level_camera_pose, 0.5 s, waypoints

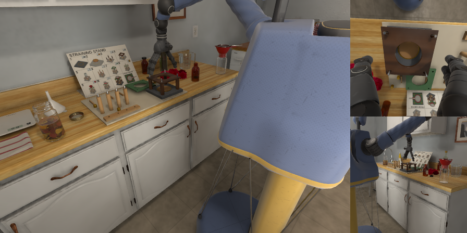R -85 347 1160, -1 100 0, -76 -1 -66, 152, tips 0 -101 172, 15 100 173, -15 99 173. Base. Camera 1426, -1 52 86, 100 2 0
R479587540499600500424499434152t500500500i500500500m500500500 B500500500

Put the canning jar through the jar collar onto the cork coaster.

R479584545492599507428499431152t500510504i500492504m500494503
